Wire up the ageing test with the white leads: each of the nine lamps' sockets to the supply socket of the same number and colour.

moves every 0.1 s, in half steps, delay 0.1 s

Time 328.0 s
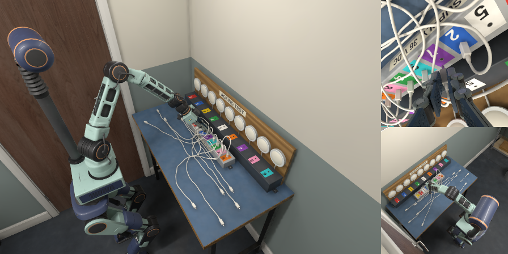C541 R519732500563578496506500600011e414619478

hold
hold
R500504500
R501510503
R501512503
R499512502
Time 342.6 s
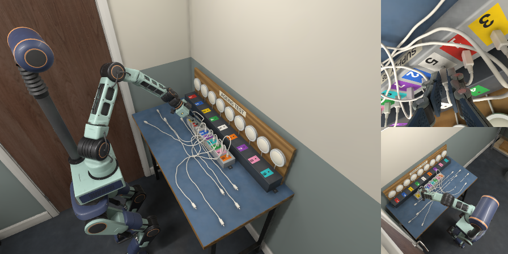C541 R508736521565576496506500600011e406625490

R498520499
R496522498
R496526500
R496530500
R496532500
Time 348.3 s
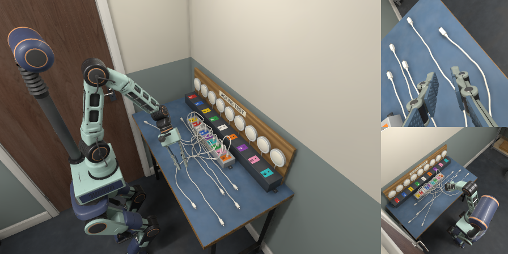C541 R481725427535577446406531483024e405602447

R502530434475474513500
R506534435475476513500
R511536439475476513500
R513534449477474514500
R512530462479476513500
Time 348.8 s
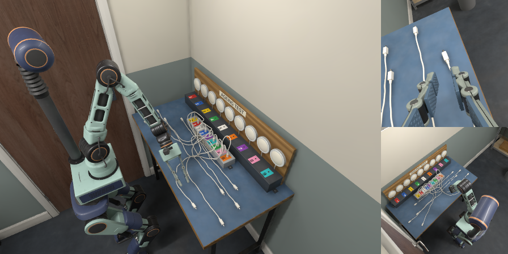C541 R482734410539568438411510456024e415607453

R510522476485484509500
R506516485491492505500
R503506493
hold
hold
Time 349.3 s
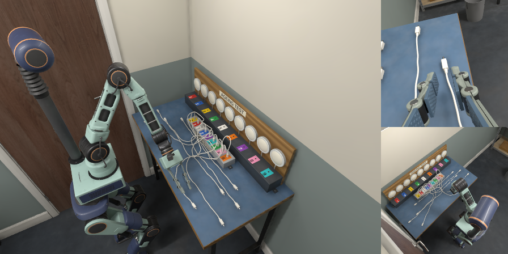C541 R484739405541564435416500446024e423612458

hold
R514518482500502500494
R529536462
R536544452
R528540455500502500500
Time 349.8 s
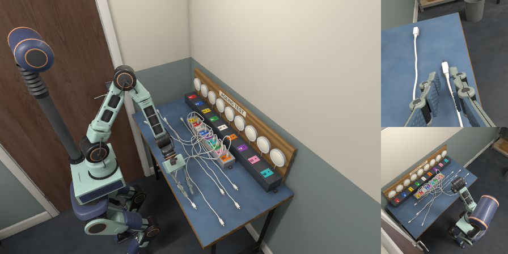C541 R488744400540564435415500447018e429616459

R519534467
R512530481
R507522490
R504514495
R503508497
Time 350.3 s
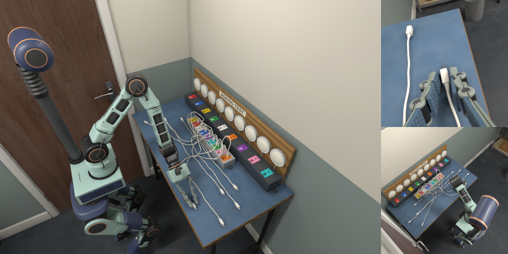C541 R492751393540564434415500448018e440625459

R503508497500498500491
R503508497502498501491
R503508497502500501491
R504508500503500499487
hold
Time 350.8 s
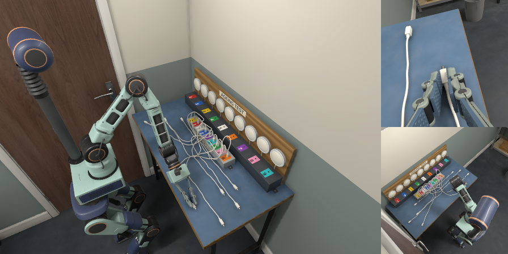C541 R492751392540564434415500448011e440625459

hold
hold
hold
R507482505509502495500
R508456512518504488500
R504424526526508485500
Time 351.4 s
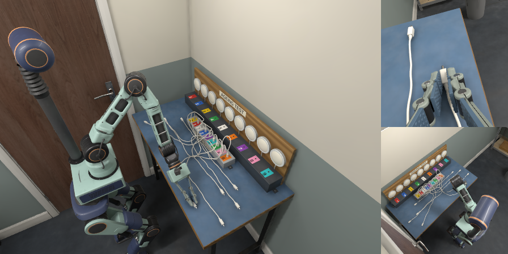C541 R493749393541565437414505449011e439623458

R505410544529508482500
R508408558531508483500
R507412564530506485500
R509420569530504487500
R510426572531504489500
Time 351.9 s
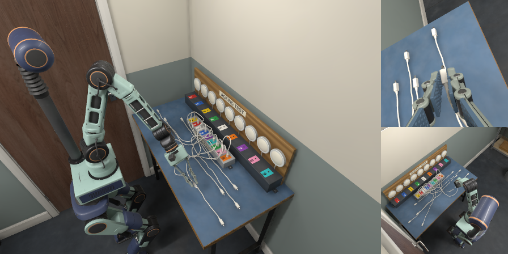C541 R494728405548573452414529459011e412604443

R511432576530504491500
R507436579530504491500
R509442585529502493500
R510448587528502495500
R512456588530502496500
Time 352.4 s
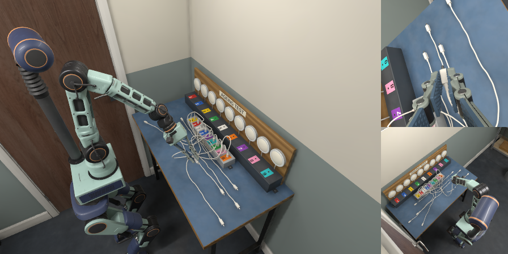C541 R497708428554580473416548474011e393598432

R511460592530500496500
R511466592529500497500
R512472594529500499500
R514478595528500501500
R515482596529498504500
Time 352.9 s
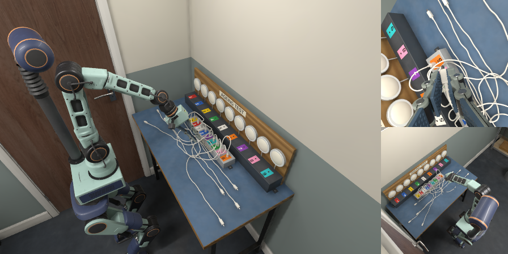C541 R500698453556583495417555489011e389598431

R517486597528498506500
R520490596528500506500
R520496596528500506500
R522498596527500507500
R524502595527500509500
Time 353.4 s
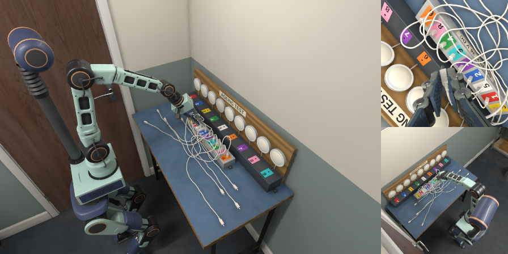C541 R506695479552584516415552502011e396599437

R528508592526500511500
R532512592526502511500
R537516592525502513500
R540522589526502516500e567530537
R544528584526504516500
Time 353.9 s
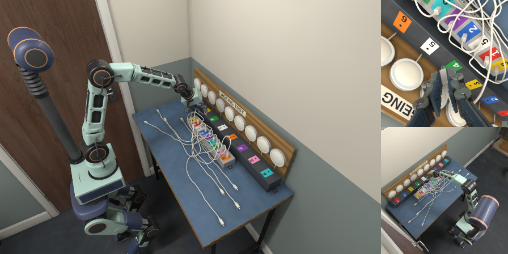C541 R515698504543584534410540514011e410604446

R548536581525504517500
R551544574524506519500
R552558566524506521500
R550568556524506521500
R541572537524508521500
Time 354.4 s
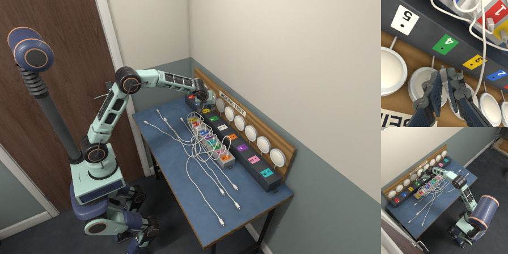C541 R527708524531582549405521524011e432617455

R531570520521510522500
R518556508514508517500
R506538501509504510500
R501518498
hold
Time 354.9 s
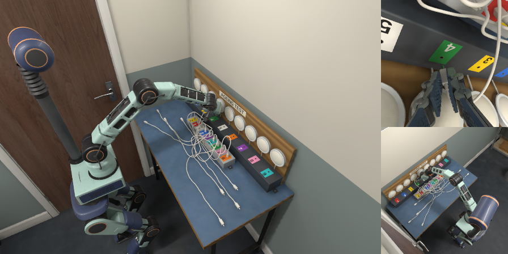C541 R534725530521577560405501532011e448631454

hold
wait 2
R501502498
R501506498
R501510498
R498510499
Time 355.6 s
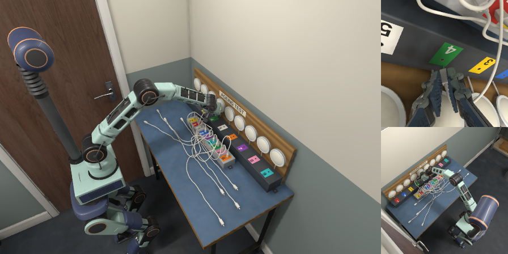C541 R534725529521577560405501532011e449632454

R498510499
R500510500
R502512501
R500510500
R500510500
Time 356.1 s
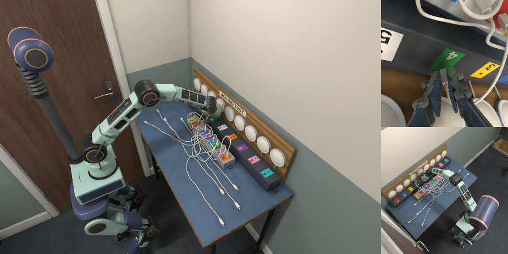C541 R534728529521577560405501532011e450633454

R500512500
R500518500
R498522499
R498526499
R498532499
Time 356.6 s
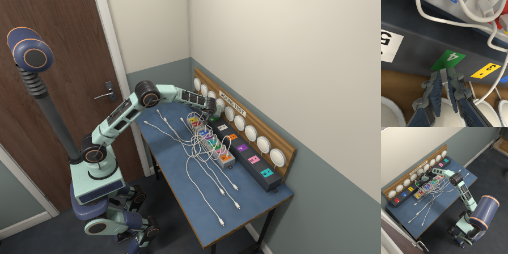C541 R534729529522576561405502532011e451633453

R499536497
R499540497496502505500
R499546497
R503506503497500501500
R501506503495500502500
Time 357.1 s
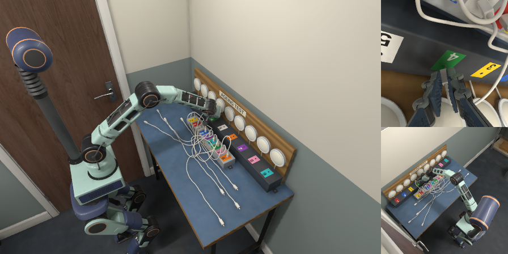C541 R534729529522575562405501532011e451634452

hold
hold
hold
hold
R497504501497500503500
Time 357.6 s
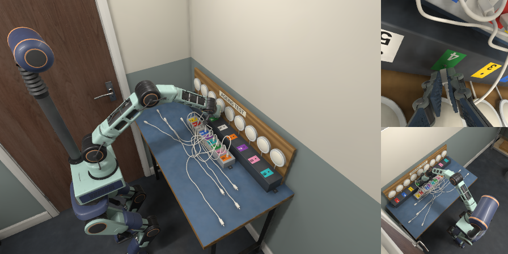C541 R534729529522576561405502532011e450633453

R497500501
hold
hold
R500500500
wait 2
R500496500
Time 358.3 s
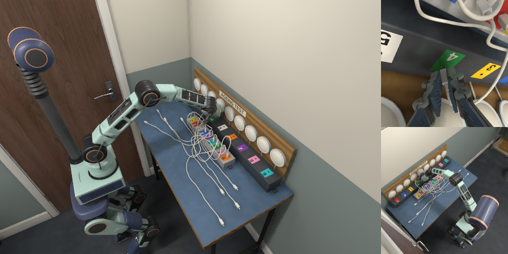C541 R534729529521577560405501532011e450633454

R500492500
R500492500
R499498502502498501500
R499504502
R500510500
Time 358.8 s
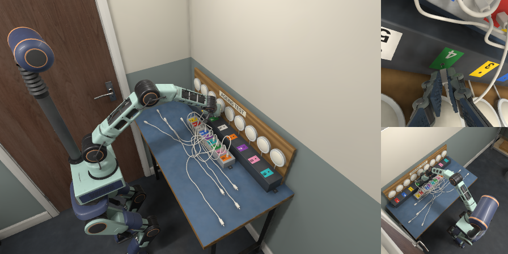C541 R534728529520577560405500532011e450633454

R500512500
R500512500
R501512498
R501516498
R500500500
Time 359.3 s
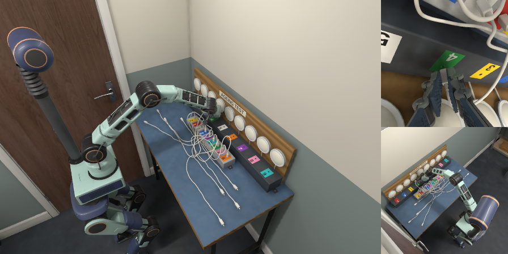C541 R534729529521576561405500531011e451634453

hold
hold
hold
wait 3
R499494497
R501490498
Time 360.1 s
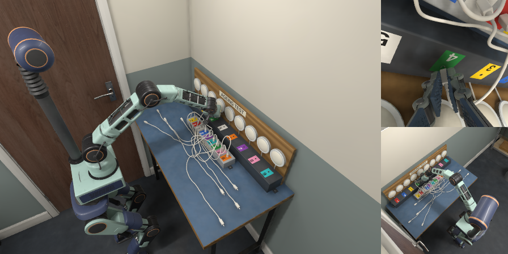C541 R534729530520577561405500531011e451634454

R502492501
R502500505499502502500
R500508504
R499510502500500500500
R500510500
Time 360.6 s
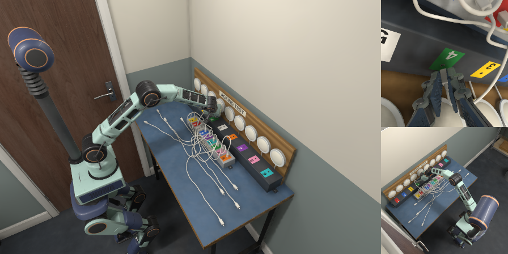C541 R534729530520577560405500532011e451634454

R500514500
R500502500
hold
hold
hold
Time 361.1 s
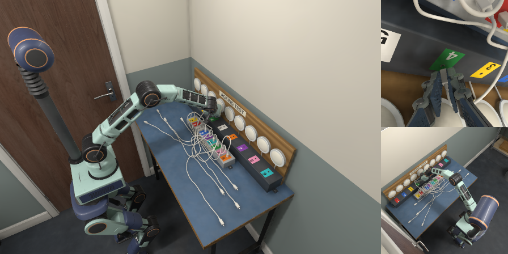C541 R534729530520577560405500532011e451634454

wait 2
R502500501
R502496501
R500492500
R500490500
R499494497
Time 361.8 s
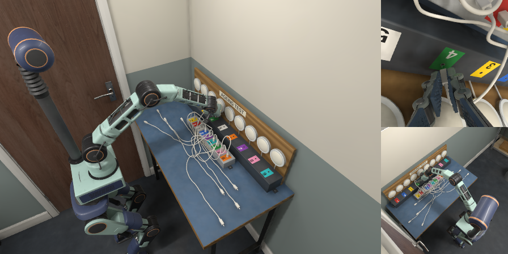C541 R535728530520577560405500532011e451634454

R499502497
R498508499
R498512499
R500512500
R500512500
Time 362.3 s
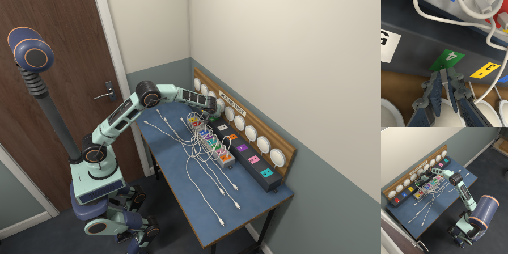C541 R534729530520577561405500532011e451634454

R500516500
R501518498
R501522498
R502502501
hold
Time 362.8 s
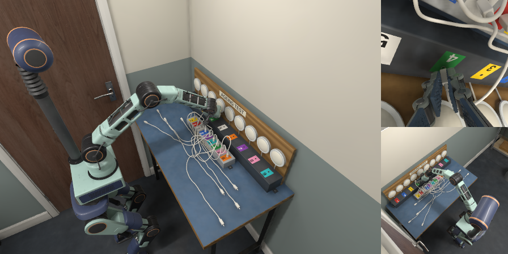C541 R534730530521576561405500532011e451635453

hold
R500500500
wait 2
R500502500
R500506500
R500512500
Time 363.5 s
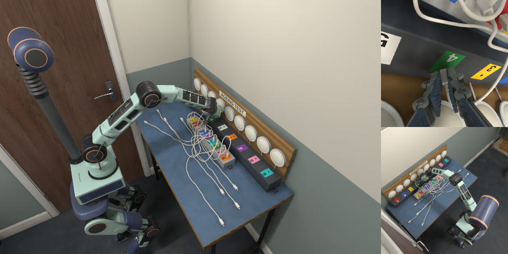C541 R534730530520577560405500532011e451634454

R499516497
R499520497
R499526497
R499530497
R499534497
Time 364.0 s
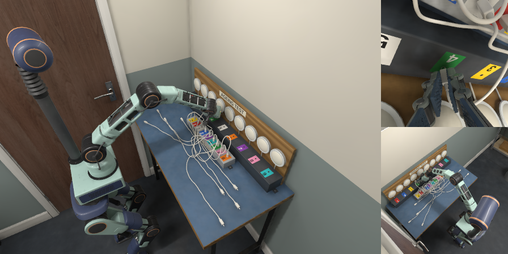C541 R534730530521576562405500532011e452635453

R499538497
R499536497
R499538497
R500544496
R504506502499500502500
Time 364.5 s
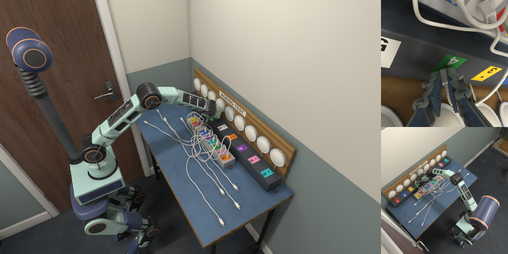C541 R534731530521575562405501532011e452635452

R502506501497500503500
hold
hold
hold
hold
R501502498497500503500
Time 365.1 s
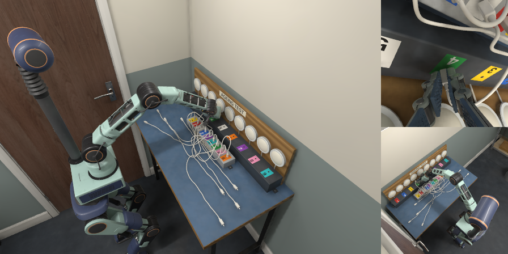C541 R534731530521576562405500532011e452635452

R501500498
hold
hold
R501500498498500499513
hold
hold
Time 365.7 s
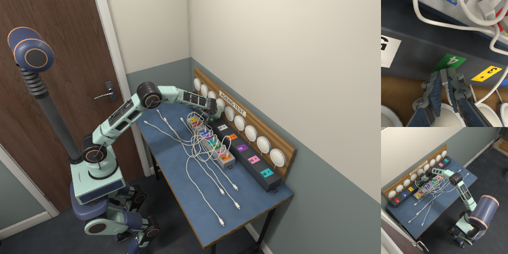C541 R534731530520577561405500532012e452635453

hold
R496490494
R493476482
R491456466496498500500
R486442452486494498500
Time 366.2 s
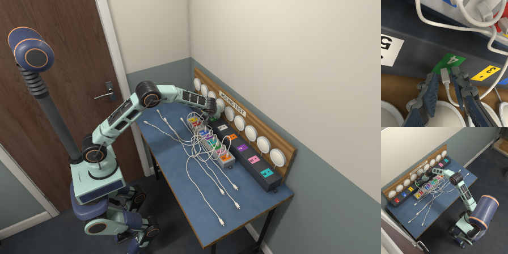C541 R534729528520577560405500532024e450633452

R485436444475490498500
R486436437468486497500
R491444431465484496500
R494450423462484497500
R497460420462486497500
